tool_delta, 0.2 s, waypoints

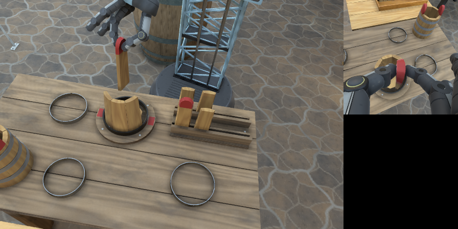R -117 522 642, -41 71 -57, -85 -8 52, 8, tips 0 -18 175, 30 99 175, 0 14 177, -30 96 176. Base. Camera 1630, 6 81 58, 100 -7 0

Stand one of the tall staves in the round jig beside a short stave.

R514530538515502486492t500518492m500471486r500501500 B500500500
